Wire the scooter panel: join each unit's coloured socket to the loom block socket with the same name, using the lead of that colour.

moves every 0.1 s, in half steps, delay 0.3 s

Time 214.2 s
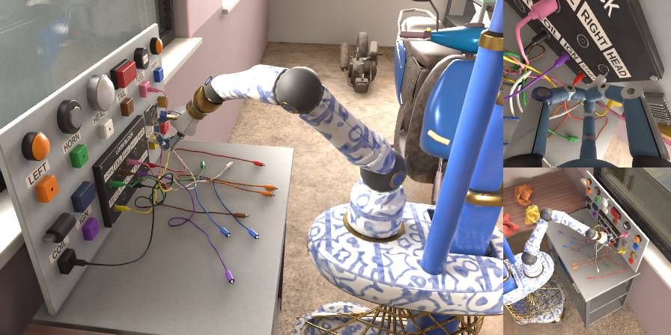C531 R437646533431571510489476596000t500492634i508501630m497506635e527578464

R501498498493502459500
R502498501495502466500t500511492i491499494m515487486
R502500501497502478500t500510492i492499495m514488487
R500498500498500489500
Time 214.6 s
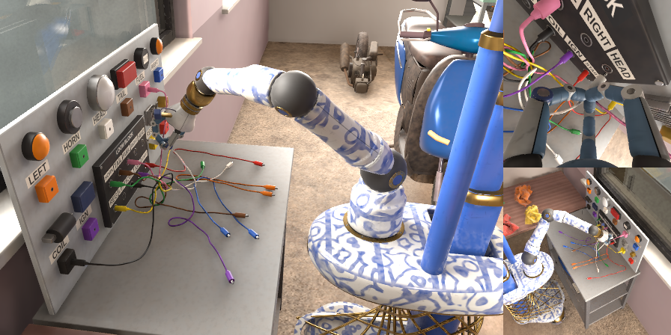C531 R437646533443582508485481597000t500492634i508501630m497506635e524580465

hold
hold
hold
hold
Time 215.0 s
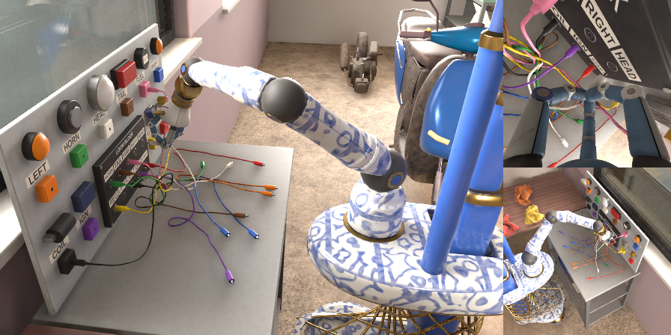C531 R438646533456590506483485597000t500492634i508501630m497506635e519585468

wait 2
R496500499
R492502499500502500500
R489502500
R491500501498502499500
R491500501
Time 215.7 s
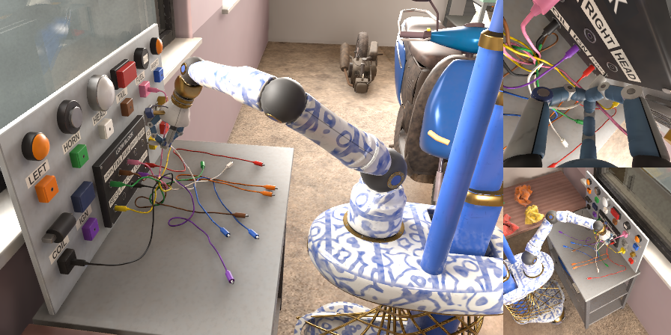C531 R437646533456589506483485597000t500492634i508501630m497506635e519585468

R491500501500502500500
R491500501
R491498501501500503500
R491500501502498511500e503498491
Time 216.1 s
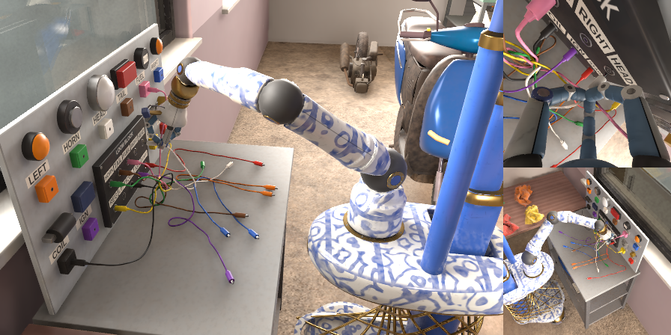C531 R435646533456590506485486598000t500492634i508501630m497506635e518587470

R491500501503500522500e512488483
R489500500502500524500t500511492i491499494m515487486
R489500500503500522500t500512491i489498493m516486484
R491500501t500513490i488497492m518486483
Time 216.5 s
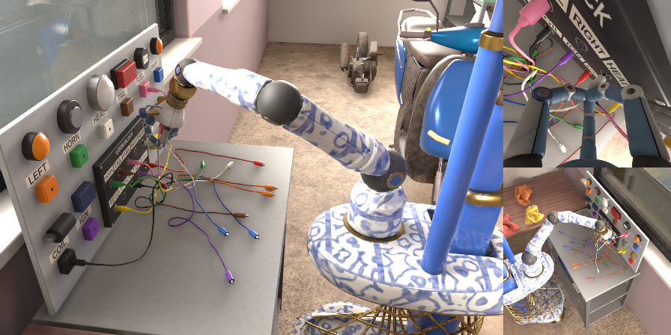C531 R433646533451587507485484598000t500492634i508501630m497506635e519586468

Rt500514489i487497491m518485481
hold
hold
hold
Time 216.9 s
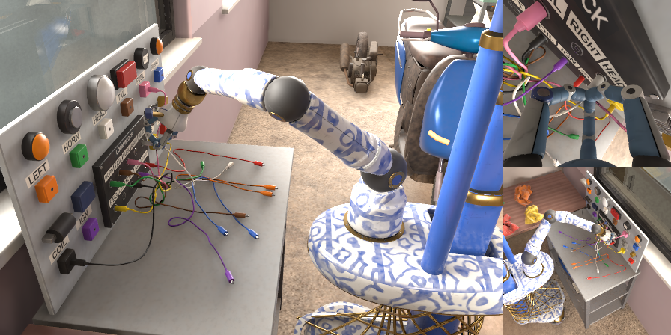C531 R432646533441580508488481597000t500491634i508501630m497506635e521583467

hold
R496500501501500503500
R492500499501500509500
R490500499502500513500
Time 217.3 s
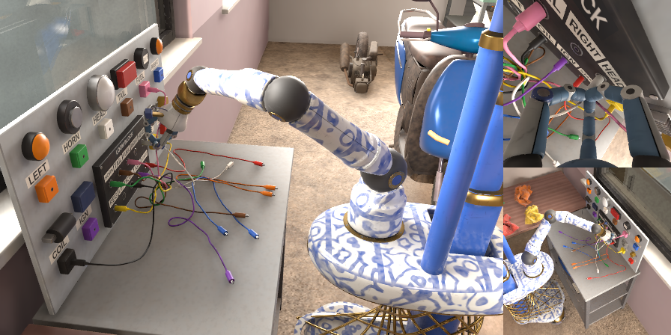C531 R432646533441580508488481597000t500492634i508501630m497506635e521583467

R490500499
hold
R496500499
R502500501
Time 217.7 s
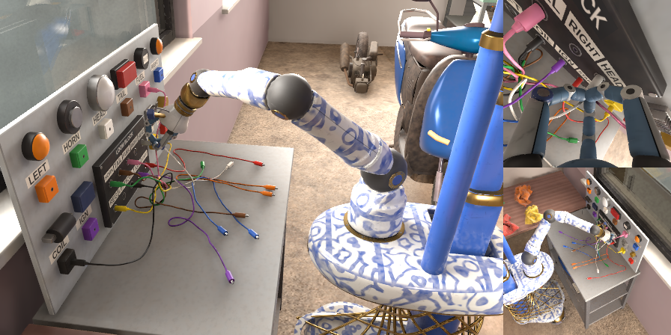C531 R432646534436577509489479597000t500491634i508501630m497506635e522582466

R504500499
R504500499
Rt500510492i491499494m514487486
Rt500511491i490498493m515486485
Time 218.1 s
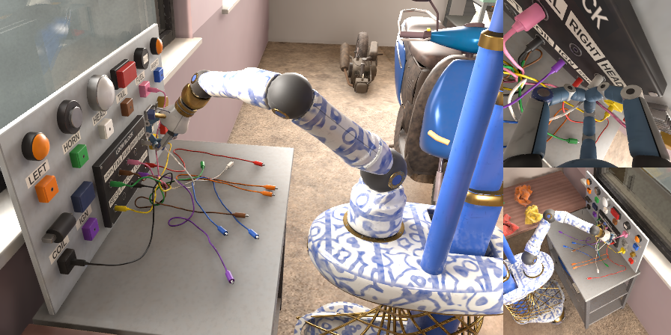C531 R432646534436577509489479597000t500492634i508501630m498506635e523581466

R503498499t500510492i491499494m514487486
Rt500511491i490498493m515486485
Rt500512491m516487484
Rt500507494i493499496m510491489
Rt500499497i500503500m498497495
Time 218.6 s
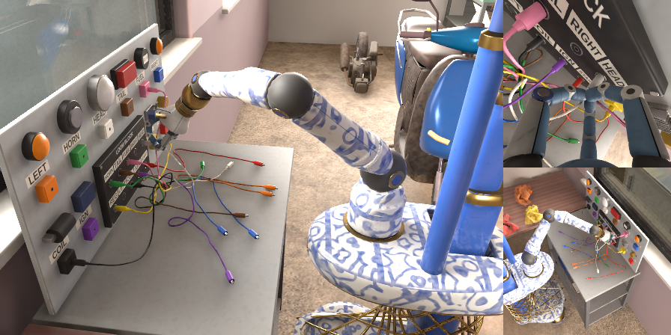C531 R432646533436577509489479597000t500492633i508501630m498507635e523581466

Rt500493499i505506502m490502497
Rt500492500m489503498
R502498501i504505502m490502500
Rt500498500m495500501
hold
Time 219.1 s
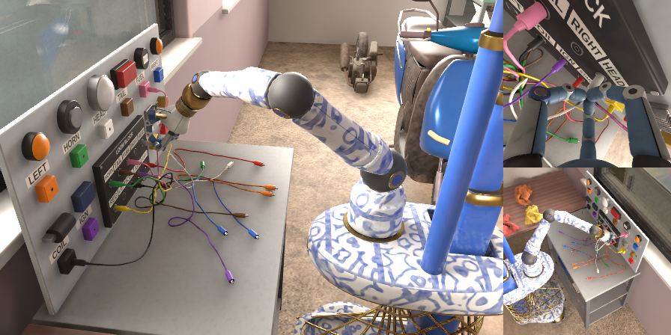C531 R433646533436577509489479597009t500487632i511505631m491507632e523581466

hold
R501498498
R505496498
R514492496
R524486492501498498500
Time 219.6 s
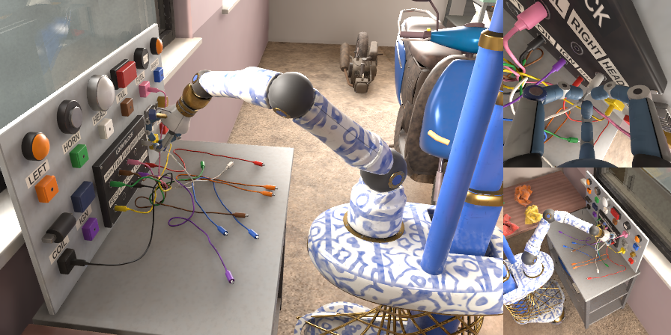C531 R433646533436577509489479597015t500484632i513507632m486508632e523581466

R542474483505486493500e528476487
R558464474512470485500e538468490
R564464470516452478500e536468500
R561470466518438473500
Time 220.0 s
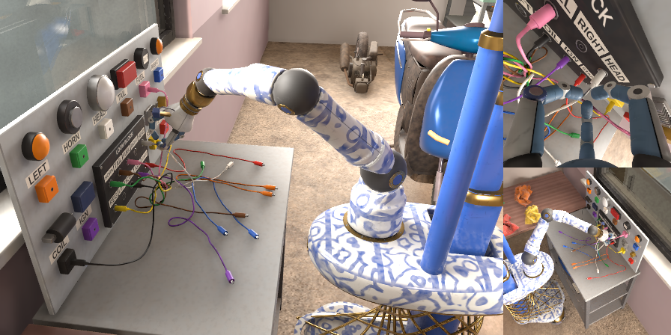C531 R438643531437578508485478596015t500484632i513507632m486508632e527577464

R556478462518432473500
R553486457516430474500
R552494450512426477500e513486511
R546502448510426478500
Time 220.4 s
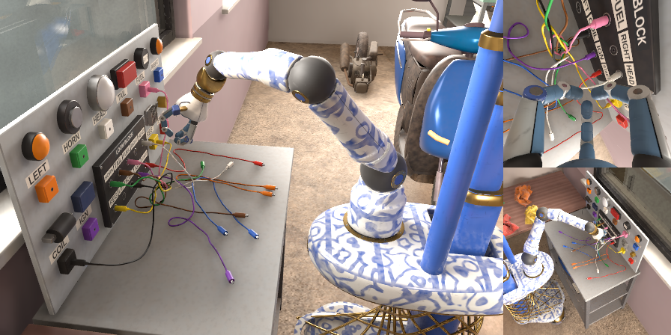C531 R451637524450587495444472578015t500484632i513507632m486508632e535571465

R541512444507424481500
R539520444502422484500
R536526445496422486500e492504512
R534532446493424489500e485510507
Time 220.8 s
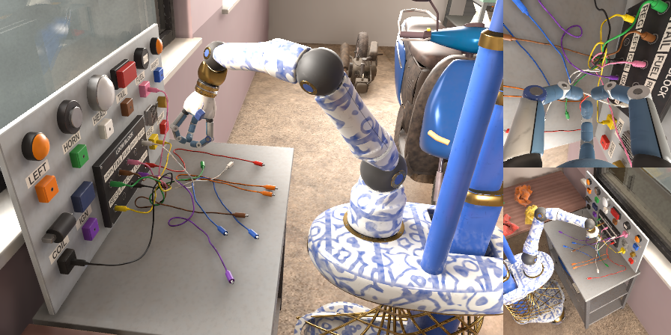C531 R460637514467593483412477542015t500484632i513507632m486508632e537568466

R529540447490424492500
R526544450487424493500
R523548453484426497500
R522554457482428498500
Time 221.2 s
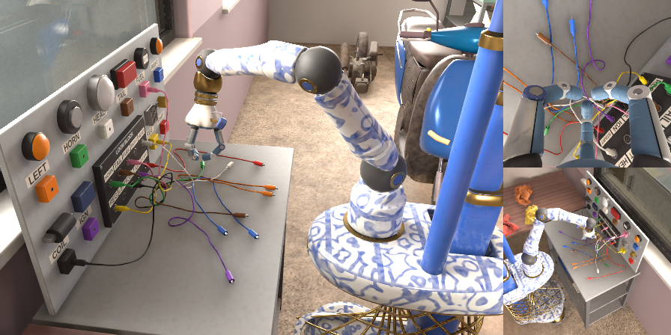C531 R469644500492594467403485482015t500484632i513507632m486508632e536569469

R518562460477430500500e456536510
R515568463476438502500e453542507
R511574470482458502500
R508572477491478501500
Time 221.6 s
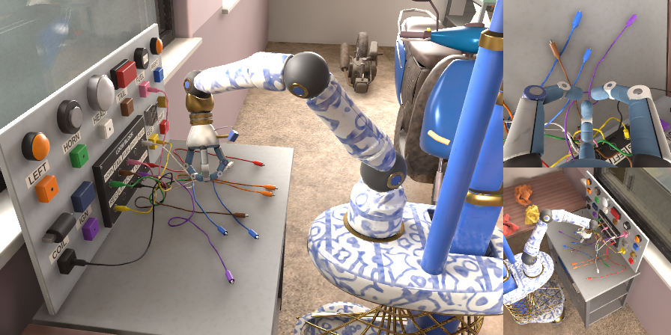C531 R474653491511590457421482441015t500484632i513507632m486508632e531572472

R502554488
R499532496500498500500
R500516500
hold
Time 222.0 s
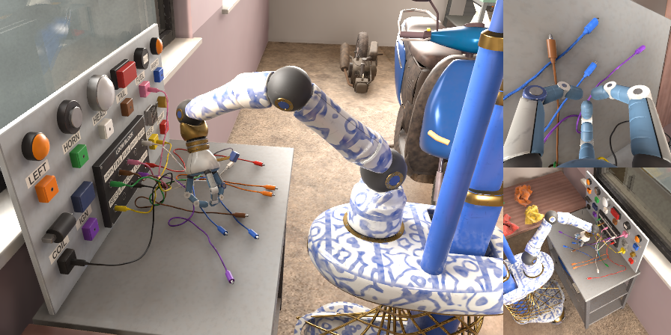C531 R477669485523585452440474425015t500484632i513507632m486508632e523580472

hold
hold
hold
hold
hold
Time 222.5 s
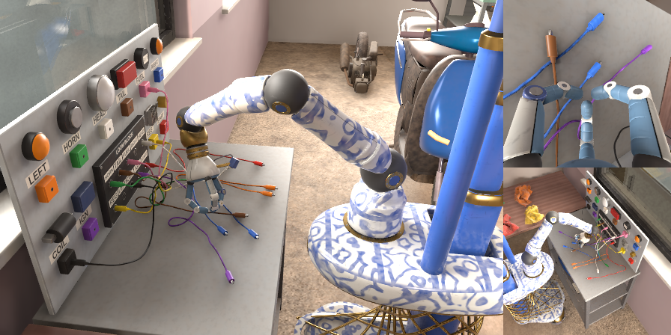C531 R476672485523585452440474424015t500484632i513507632m486508632e521582472

R510512484
R517524470
R520532467
R518534474e498504480
R510532484e495510485
R505526493t500503500i498499500m502499500e491512495
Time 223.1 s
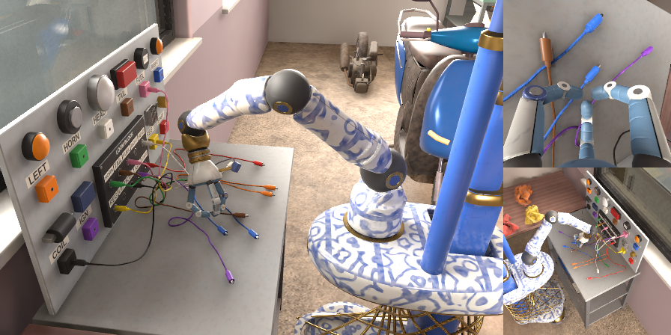C531 R478674482523585452440474424015t500484632i513507632m486508632e522581471

R500518500t500505500i496498500m504498500
R500514500500500500500t500505500i501500501m504498500
R498516499t500499500m504497500
Ri501499501m504497500
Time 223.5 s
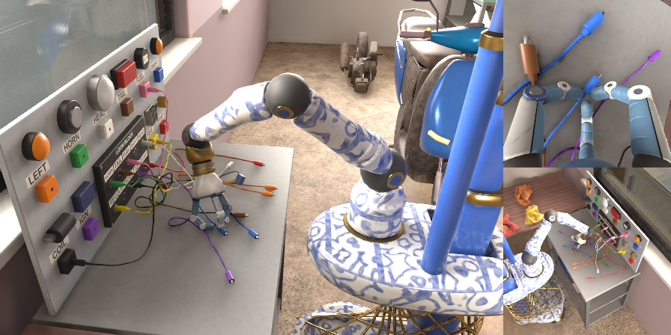C531 R481680478523585452440474425015t500485632i514508631m487508632e521582468

R499516497i502500501m504497500
Ri502500502m504497500
Rt500499501m500499500
R500512500t500502500i497497500m504497497
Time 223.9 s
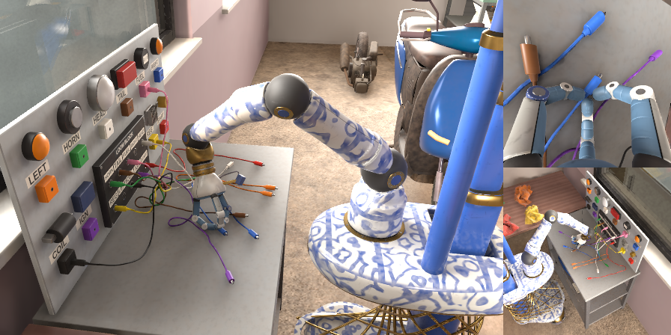C531 R481681478523585452440474425010t500487631i514510631m493505632e521583468

R500506500
R500498500
R500488500t500502499m503497497
R500480500
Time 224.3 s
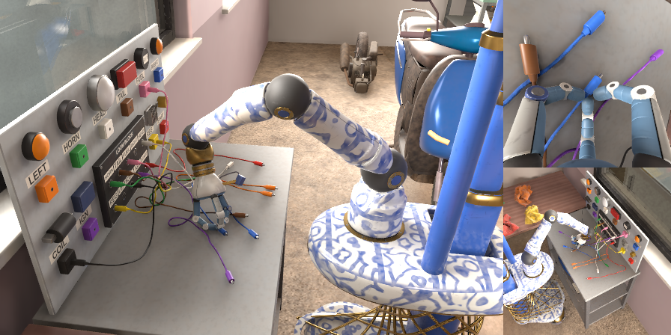C531 R481681478523585453440474425009t500488631i515510630m494505633e521583468

R500472500t500504498i498498498m504496496
R500470500i497498499m505496496
R500468500t500505497i497498498m506495495
R500470500t500505497i496498498
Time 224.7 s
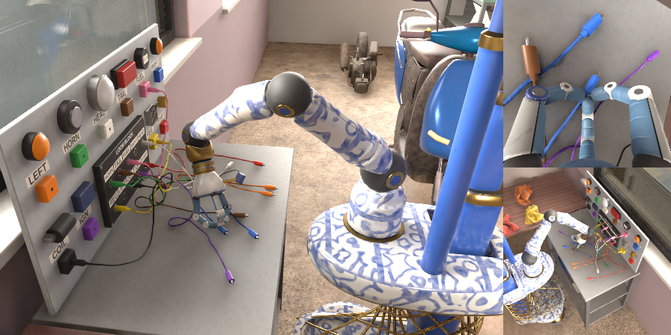C531 R481678478523585452440474425007t500488632i512508631m495504632e523580468

R500482500t500506497i496498498m508494494
Rt500506497i497498499m508493493
Rt500507496i496498498m509492492
hold
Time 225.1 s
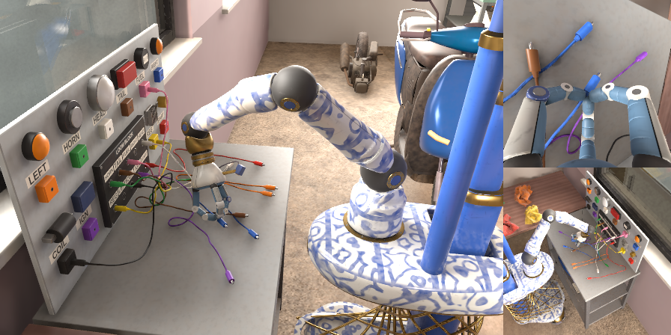C531 R481672478522585452440474425004t500489632i510506629m495505632e525578469

Rt500508496i495497497m510491491
Rt500506496i496498498m508492492
Rt500505497i498499499m507493494
Rt500505497i497499499
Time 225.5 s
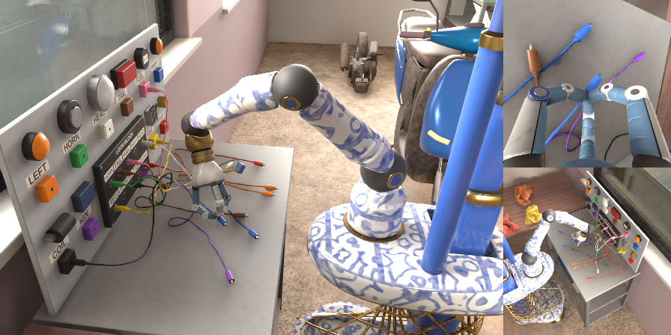C531 R481671478523585452440474424002t500490631i509505629m496505633e525578469

hold
R500498500t500506497i496498498m509492493
R502488501t500508495i494497496m511491490
R501474503500502500500m510491491e510492495
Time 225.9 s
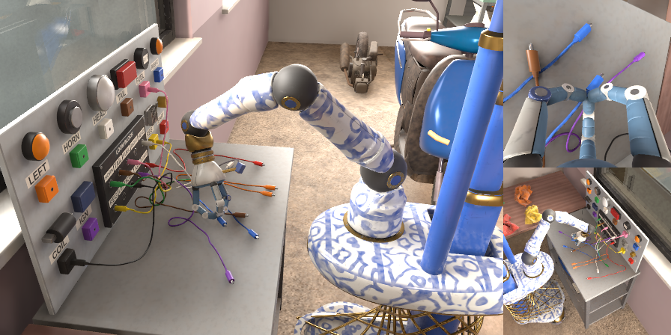C531 R481671478523585452440474424002t500490632i509505629m496505633e525578469

R500456511507516498500t500506496i496499498m508493493
R499442521514534496500
R497440527518552496500
R492446529523564495500t500507496i495498497m509492492
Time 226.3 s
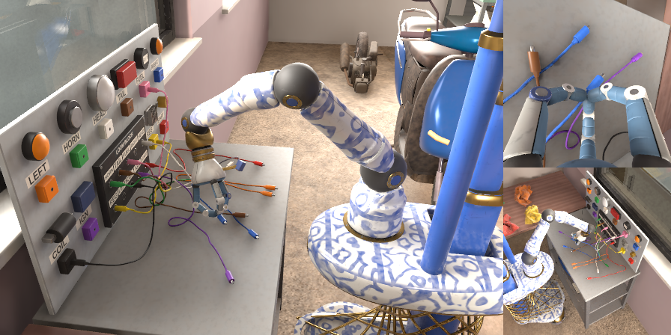C531 R481668479522585452439474425001t500491632i509504630m496505633e528576468

R489452532523568495500t500508495i493497496m511491490e543472481
R487456536520570498500t500510493i492496494m513490488e538478482
R482462538515572501500t500511492i490495492m514489486e535482485
R480466539512572502500t500512491i489495491m516488484e528486487
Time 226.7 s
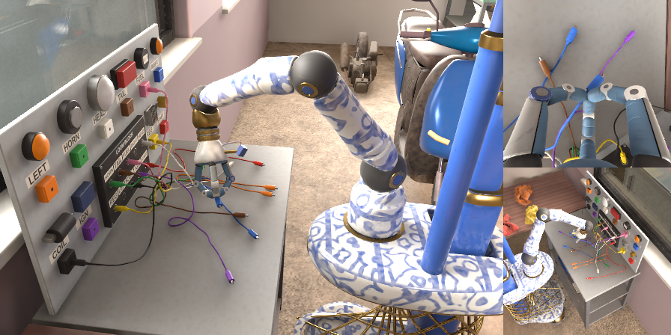C531 R479656484507591460413486453001t500491633i509504630m496505633e538568466

R475468540509574503500i488495491m516487484e524490485
R473472541506574506500t500512491e519494483
R471476541503574510500t500512491e513498481
R467478539500574511500e508502477
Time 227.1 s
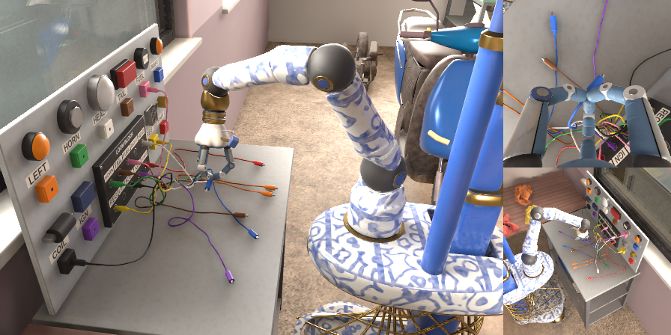C531 R475648493488595471401488502000t500492633i509502629m497506633e544565463

R465484539497572514500m516486484e500508477
R463488538495572515500
R459492537491570518500t500512491
R456496533488568521500
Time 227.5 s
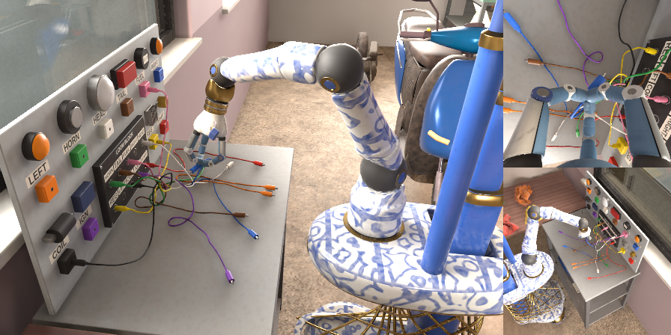C531 R468643501472594482414483547000t500492632i508502629m497506633e546565460

R457500531486566523500
R456502527486562523500e479522476
R448508528487550519500e468530482
R439512527490538518500e459532496
